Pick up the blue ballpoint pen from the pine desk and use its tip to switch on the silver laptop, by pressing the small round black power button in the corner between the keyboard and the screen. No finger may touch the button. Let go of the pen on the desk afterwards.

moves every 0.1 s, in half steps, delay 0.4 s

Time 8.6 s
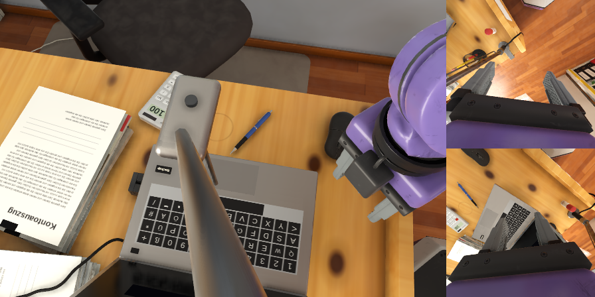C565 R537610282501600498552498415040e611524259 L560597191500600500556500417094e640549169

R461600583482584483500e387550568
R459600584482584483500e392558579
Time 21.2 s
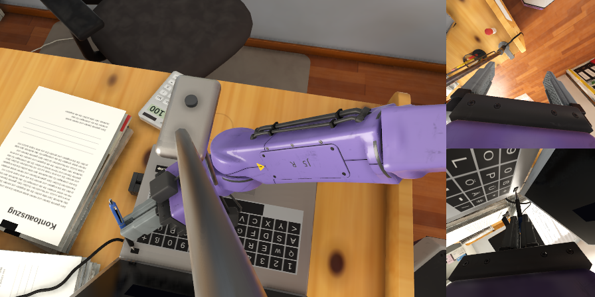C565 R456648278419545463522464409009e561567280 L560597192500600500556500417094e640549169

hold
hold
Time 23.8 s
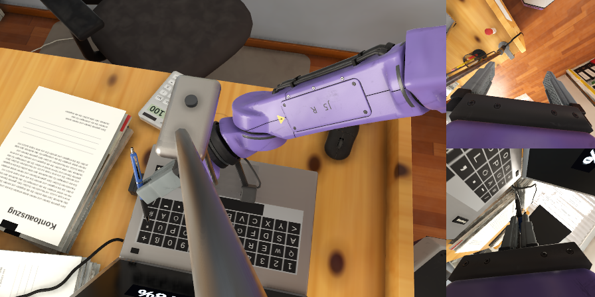C565 R464641294418544464497434425009e565557295 L560597192500600500556500417094e640549169

R578516604443532452500e525494546
R574518595447532450500
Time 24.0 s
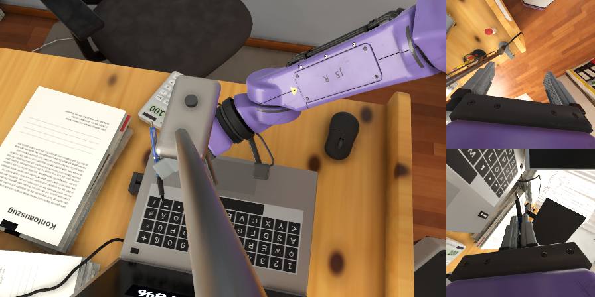C565 R470642304419545464484423439009e568554303 L560597192500600500556500417094e640549169

R571522588451532449500
R567524578454534445500
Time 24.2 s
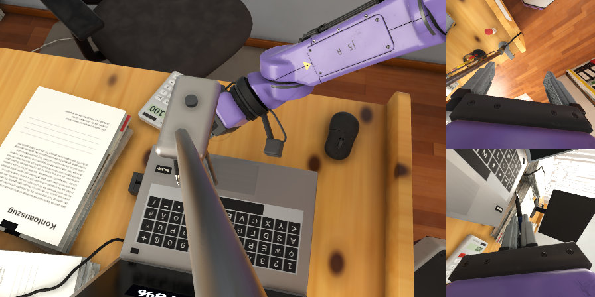C565 R477642313421548463470416454009e571553310 L560597192500600500556500417094e640549169

R565528568456534445500
R562534557457536442500
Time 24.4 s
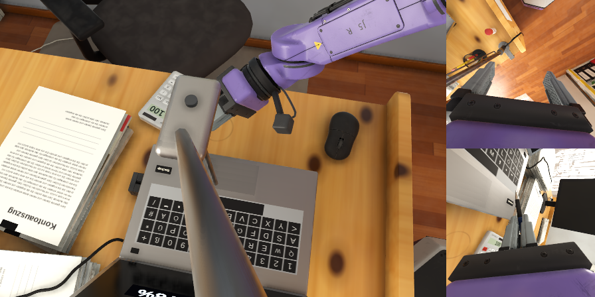C565 R481643319423551463460415467009e573552314 L560597192500600500556500417094e640549169

R559542545460538441500
R554550532463540437500e482522494
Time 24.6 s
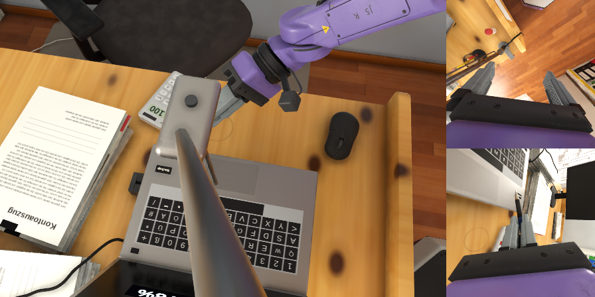C565 R488645328427557461444418486009e575552316 L560597192500600500556500417094e640549169

R547556520466542438500e478528488
R539566506470546439500
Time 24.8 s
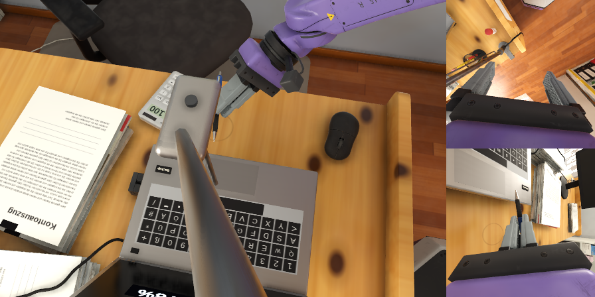C565 R493647334432562460432427501009e575553318 L560597192500600500556500417094e640549169

R534576494475546439500
R527584487479546444500
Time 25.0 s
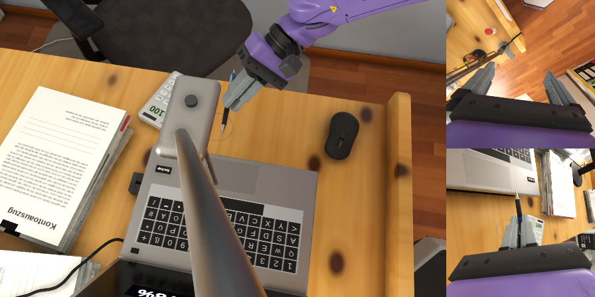C565 R498650337438567459423439516009e575554319 L560597192500600500556500417094e640549169

R521586483484542450500
R515582485488536461500
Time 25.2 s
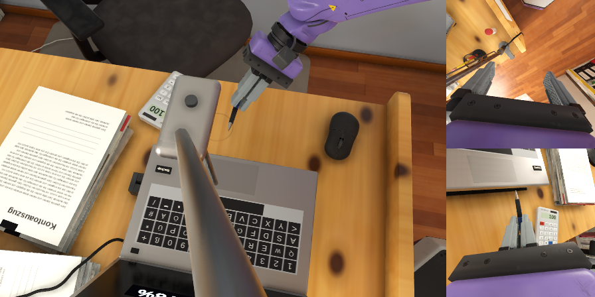C565 R502654339446573458416454530009e574556318 L560597192500600500556500417094e640549169

R510572487494528470500
R505556491496520480500
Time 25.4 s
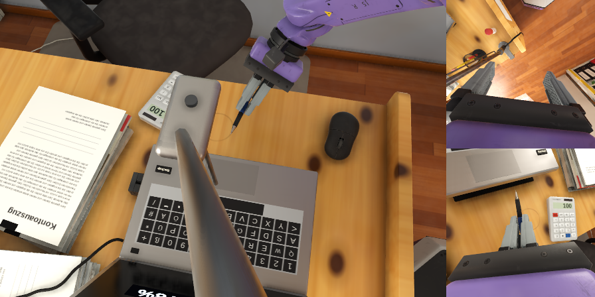C565 R504659339453578459415471543009e571558317 L560597191500600500556500417094e640549169

R502542495498514486500
R501530497
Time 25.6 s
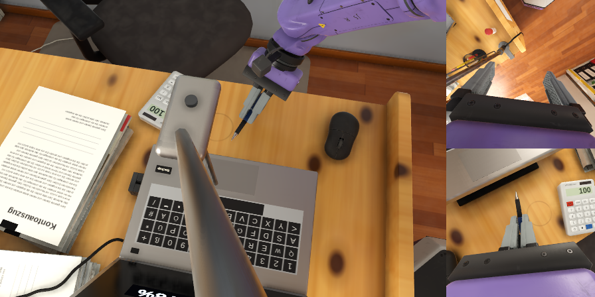C565 R506666338459582459417485554009e569562316 L560597191500600500556500417094e640549169

R502520499500506494500
R502512499
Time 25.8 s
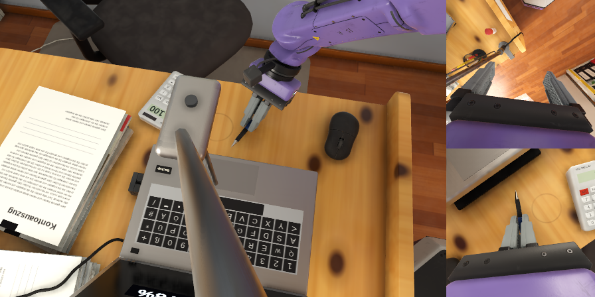C565 R507672337464584461421494561009e567566316 L560597192500600500556500417094e640549169

hold
hold
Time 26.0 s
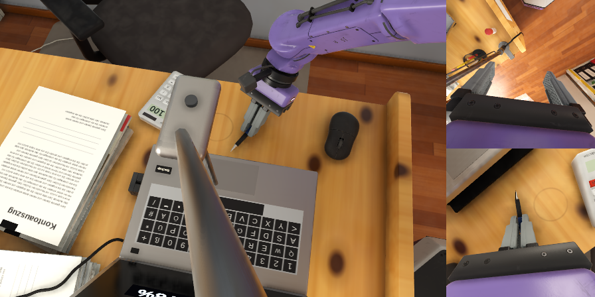C565 R507676336466586462424498564009e566568315 L560597192500600500556500417094e640549169

hold
R500500500500500500531
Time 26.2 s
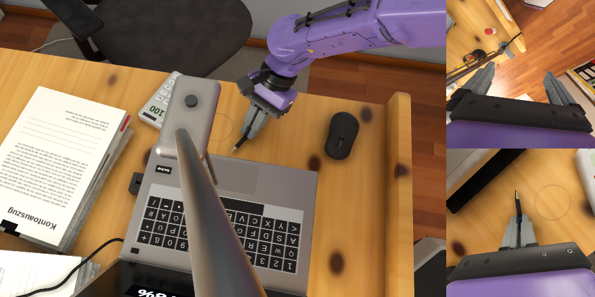C565 R507678336467586462425500566009e566570315 L560597192500600500556500417094e640549169

hold
hold
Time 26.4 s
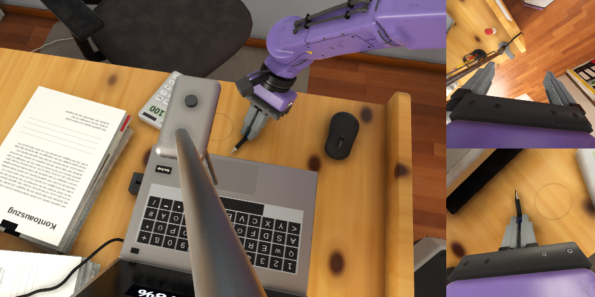C565 R507679336467587462425501566009e566570315 L560597192500600500556500417094e640549169

hold
hold
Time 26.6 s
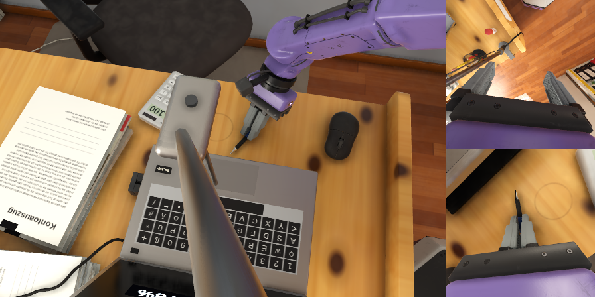C565 R507679336467587462425501566009e566570315 L560597192500600500556500417094e640549169

hold
R500496500
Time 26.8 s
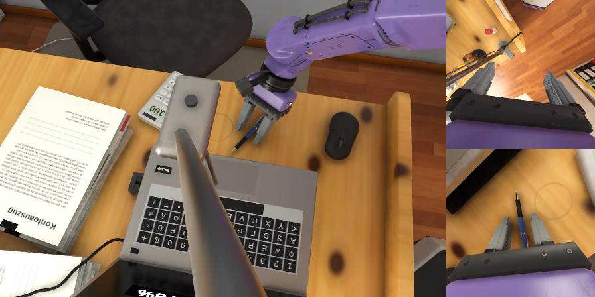C565 R507679336467587462425501566040e566570315 L560597192500600500556500417094e640549169

R500484500
R500466500e499480487
R502440499
R502414499
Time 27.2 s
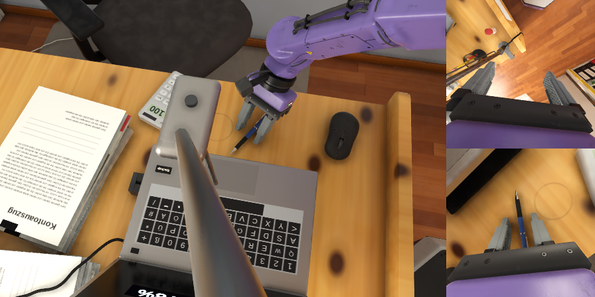C565 R507679336467587462425501566040e566570315 L560597192500600500556500417094e640549169

R502396499
R500392500
